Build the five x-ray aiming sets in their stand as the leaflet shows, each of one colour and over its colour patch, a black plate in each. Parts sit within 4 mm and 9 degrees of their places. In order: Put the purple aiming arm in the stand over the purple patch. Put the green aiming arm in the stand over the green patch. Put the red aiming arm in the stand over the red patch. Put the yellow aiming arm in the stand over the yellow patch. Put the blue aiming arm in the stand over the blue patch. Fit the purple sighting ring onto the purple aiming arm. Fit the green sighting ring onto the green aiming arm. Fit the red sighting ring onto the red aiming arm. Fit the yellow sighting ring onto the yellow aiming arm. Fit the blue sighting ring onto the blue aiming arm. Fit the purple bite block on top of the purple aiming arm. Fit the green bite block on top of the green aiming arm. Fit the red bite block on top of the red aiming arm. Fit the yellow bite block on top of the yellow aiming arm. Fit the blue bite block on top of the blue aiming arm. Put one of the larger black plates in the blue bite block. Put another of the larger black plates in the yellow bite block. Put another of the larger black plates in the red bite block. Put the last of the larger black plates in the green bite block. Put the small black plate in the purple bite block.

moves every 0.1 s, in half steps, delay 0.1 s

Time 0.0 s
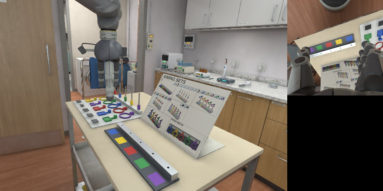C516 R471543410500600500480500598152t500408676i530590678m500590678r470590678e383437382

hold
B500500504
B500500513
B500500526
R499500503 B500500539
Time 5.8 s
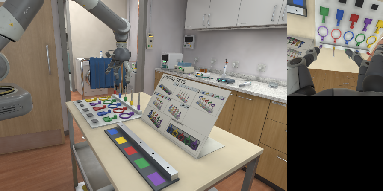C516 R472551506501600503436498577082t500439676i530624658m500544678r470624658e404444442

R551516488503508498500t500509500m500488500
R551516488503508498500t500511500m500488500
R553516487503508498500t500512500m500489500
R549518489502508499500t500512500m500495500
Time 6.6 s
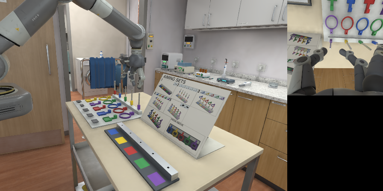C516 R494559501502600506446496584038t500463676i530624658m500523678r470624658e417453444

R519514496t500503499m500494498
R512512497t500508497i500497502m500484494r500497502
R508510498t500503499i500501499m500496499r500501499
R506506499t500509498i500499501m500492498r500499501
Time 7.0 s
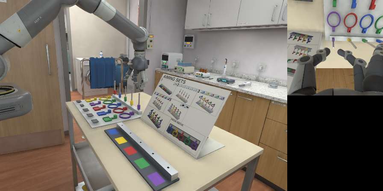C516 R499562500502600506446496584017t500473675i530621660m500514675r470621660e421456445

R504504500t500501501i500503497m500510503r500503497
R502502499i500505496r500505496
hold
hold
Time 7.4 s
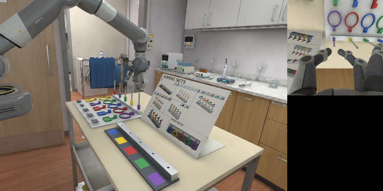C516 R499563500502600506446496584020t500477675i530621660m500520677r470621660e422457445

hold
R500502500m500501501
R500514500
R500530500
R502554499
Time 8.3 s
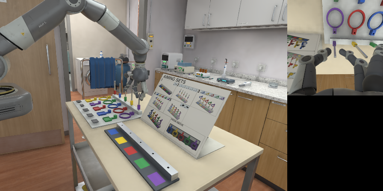C516 R500579500502600506446496584024t500476675i530623658m500523678r470623658e426463447

R500546500m500499499
R499528498t500503499i500501499m500494498r500501499
R499516498t500501501i500502498m500498500r500502498
R500508500t500504499i500500499m500493498r500500499
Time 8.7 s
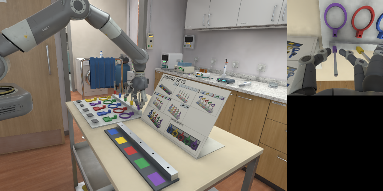C516 R500590500502600506446496584023t500476675i530623658m500522678r470623658e430467449

Rt500508498i500497502m500487496r500497502
Rt500500501i500504496m500501500r500504496
Rt500502501i500505495m500501502r500505495
Rt500505498i500506495m500494498r500506495
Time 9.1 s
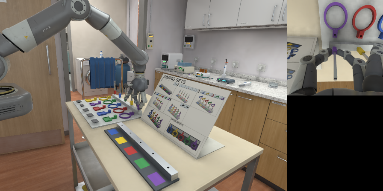C516 R500591500502600506446496584011t500480675i530617663m500514676r470617663e430468449

Rt500515494i500500499m500478491r500500499
Rt500522490i500496503m500468483r500496503
Ri500492506m500471485r500492506
Ri500494505r500494505
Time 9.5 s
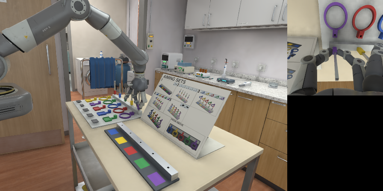C516 R500591500502600506446496584008t500482675i530617664m500513676r470617664e430468449

Ri500497502m500471485r500497502
Ri500499501r500499501
hold
R500496500i500497502r500497502
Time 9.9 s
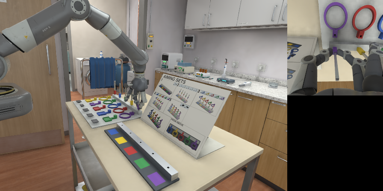C516 R500591500502600506446496584008t500483675i530609669m500513676r470609669e430468449

R500484500
R499466498
R501438497
R501414495
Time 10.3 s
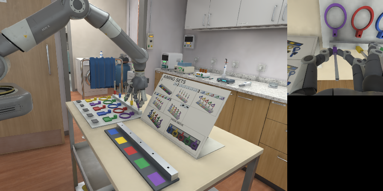C516 R500589500502600506446496584008t500483675i530607671m500513676r470607671e429466448

R504408479
R508418458
R516450430
R522482408
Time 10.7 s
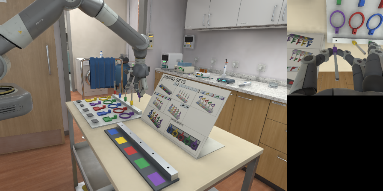C516 R500569495503600507446496584008t500483675i530607671m500513676r470607671e423457443

R525504397
R524512395501500502500e506490459
R523514393
R523514393
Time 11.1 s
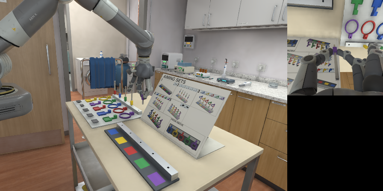C516 R505568476502600507446495584008t500483675i530607671m500513676r470607671e424454433

R524514395
R524514395
R524516395
R524516395500502500500
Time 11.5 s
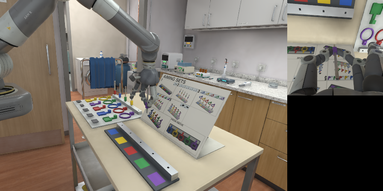C516 R510571453502600507446495584007t500483675i530607671m500513676r470607671e426453423

R523514393
R523514393
R524514395
R524514395
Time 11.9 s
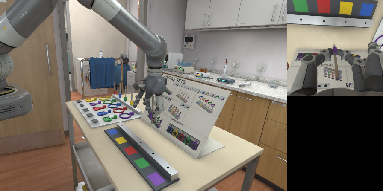C516 R515574429502600508447494584007t500483675i530607671m500513676r470607671e430455413

R524514395500500500500
R524514395
R524514395
R524514395500500500500
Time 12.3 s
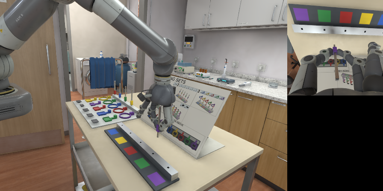C516 R521578403501600508447494584007t500483675i530607671m500513676r470607671e434460402

R520514400
R519514407500502500500
R515510428
R512506449
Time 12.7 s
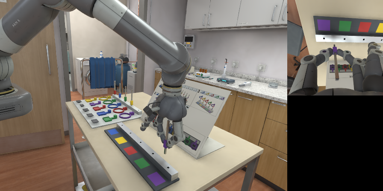C516 R526581381501600509447493585007t500483675i530607671m500513676r470607671e439467392

R508504467
R503502482
R502500492
hold
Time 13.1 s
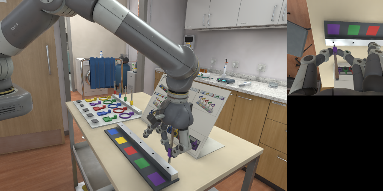C516 R528582373501600509447493585007t500483675i530607671m500513676r470607671e440471388

R500500500
hold
hold
R497502499
R495506499
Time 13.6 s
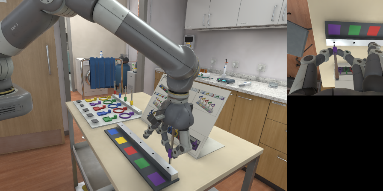C516 R528582372501600508447493585007t500483675i530607671m500513676r470607671e440471388

R493508497498498501500
R496508498497498499500
R497510499
R497508499
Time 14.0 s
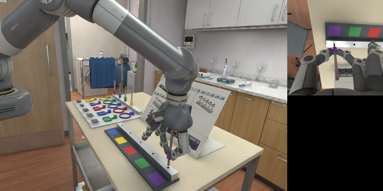C516 R527584372501600508447494584007t500483675i530607671m500513676r470607671e440471388

R500510500
R500510500
R500510500
R500510500
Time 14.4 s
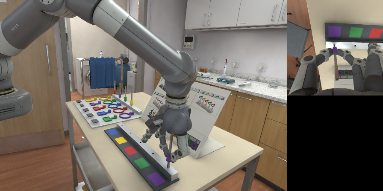C516 R527586372501600507447494584007t500483675i530607671m500513676r470607671e441472388

R500510500
R500510500
R500510500
R500510500
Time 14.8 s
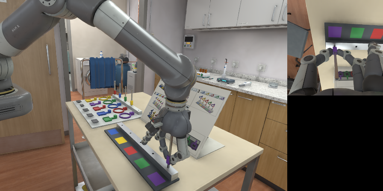C516 R527589372501600507447494584007t500483675i530607671m500513676r470607671e441473387

R500510500
R498508501t500515494m500478490
R500504500t500505498m500492497
R500500500t500499500m500501500
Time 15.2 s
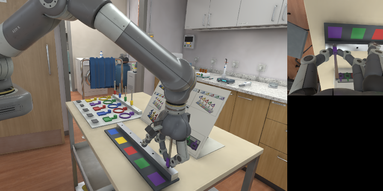C516 R527591372501600507447494584008t500483675i530607671m500514676r470607671e442474387

Rt500498500m500502500
Rt500497500m500502500
hold
hold
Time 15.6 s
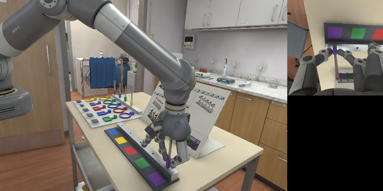C516 R527591372501600507447494584013t500480675i530607671m500516677r470607671e442474387

hold
Rt500499500i500508494m500503500r500508494
R500500500t500498501i500510493m500504501r500510493
Ri500510492r500510492
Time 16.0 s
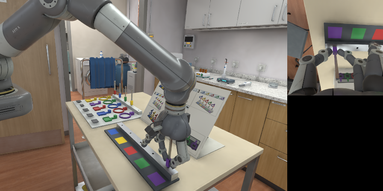C516 R527591372501600507447494584016t500479675i530610669m500518677r470610669e442474387

Rt500498501i500511492m500503501r500511492
Ri500506495r500506495
Ri500506495r500506495
R500496500i500505496r500505496
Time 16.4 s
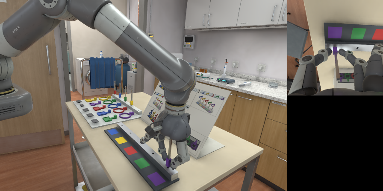C516 R527591372501600507447494584020t500477676i530620661m500521678r470620662e442474387

R500484500i500504496r500504496
R500466500t500498500m500501500e493486511
R498438501i500503497r500503497
R499416503i500505496r500505496
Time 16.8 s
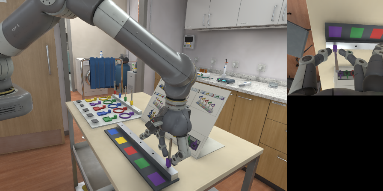C516 R527586372501600507447494584022t500476676i530621660m500521678r470621660e441472388

R498400501i500503497
R498400504i500503497r500503497
R493414520i500501499
R488434542
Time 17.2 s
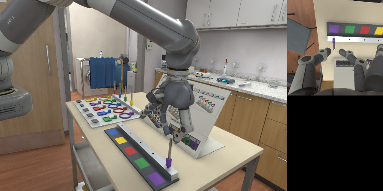C516 R526564372502600507447495584023t500475676i530624657m500522678r470625657e435464390

R478464569
R472488589
R470500599
R470502602
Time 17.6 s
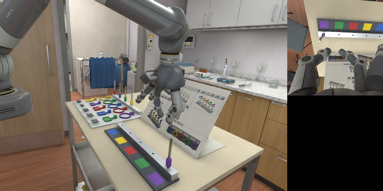C516 R521558389501600507447495584023t500475676i530625657m500522678r470625657e429456397

R468502603
R467502601
R469504600
R469504600
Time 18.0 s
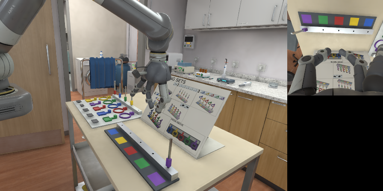C516 R514558411501600507447495584023t500475676i530625657m500522678r470625657e424450406

R469504600
R468504603500500500500
R468502603
R469502600
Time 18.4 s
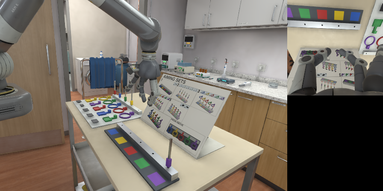C516 R507559434501600507447495585023t500475676i530625657m500522678r470625657e419447414

R468504598
R469504600
R470504602
R468504603
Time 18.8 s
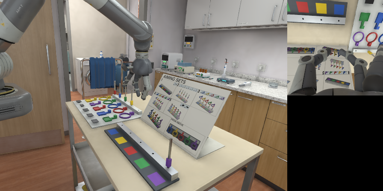C516 R501560453501600506447495585023t500475676i530625657m500522678r470625657e417446422

R467504601
R469502600
R469502600
R469504600502502499500
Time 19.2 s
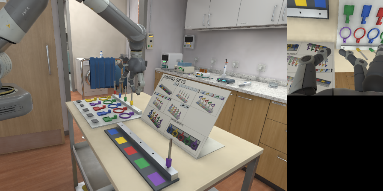C516 R494561476501600506447495585023t500475676i530625657m500522678r470625657e416447430

R469504600
R469504600
R467504601
R469504600
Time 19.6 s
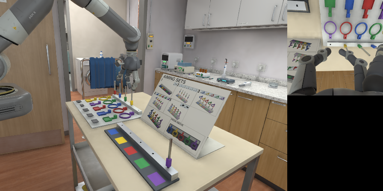C516 R487562501502600507448495585023t500475676i530625657m500522678r470625657e415450440

R470502602e494524557
R469504600
R470504595
R475502583
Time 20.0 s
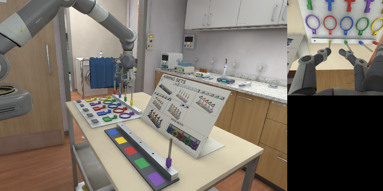C516 R481563521502600507448495585023t500475676i530625657m500522678r470625657e414455452

R480502563
R485502546
R491500528
R496500516
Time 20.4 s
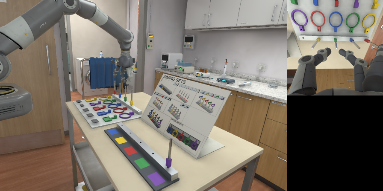C516 R476563536502600507448495585023t500475676i530625657m500522678r470625657e414461460

hold
R498500501499500498500
hold
hold
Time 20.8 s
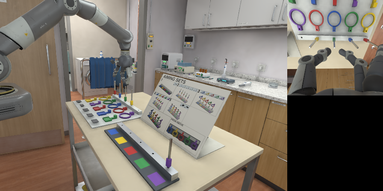C516 R475563538502600506448496585023t500475676i530625657m500522678r470625657e414462462

R502512499
R503530501502498499500
R501556502
R500576500500498500500
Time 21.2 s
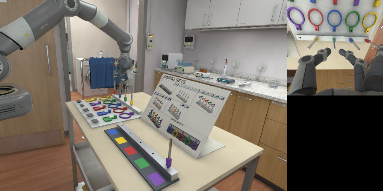C516 R476568538503600507447496585023t500475676i530625657m500522678r470625657e414463462

R502582499500498500500
R502578499
R500562500
R500544500
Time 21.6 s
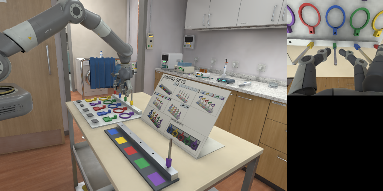C516 R476585538502600506446496584023t500475676i530625657m500522678r470625657e418469465

R500528500t500504499i500498502m500495499r500498502
R500518500t500502500i500499500m500499500r500500501
Rt500505498i500498502m500494498r500498502
R499502498t500499500i500501499m500501500r500500499
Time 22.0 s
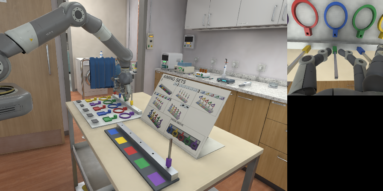C516 R476591538503600507446496584019t500477675i530623658m500520677r470625657e420473467

Rt500500501m500501501
Rt500502501m500499501
Rt500503501m500497501
Rt500505500m500496500
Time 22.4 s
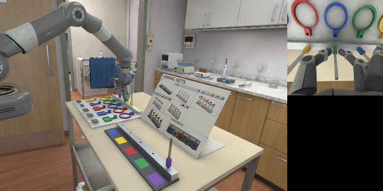C516 R476591538503600507446496584018t500478676i530623659m500519678r470620661e420472467

Rt500505500m500496500
Rt500503499i500502498m500497499
Rt500510496i500499500m500485494r500503498
Rt500517492i500496503m500473487r500499501
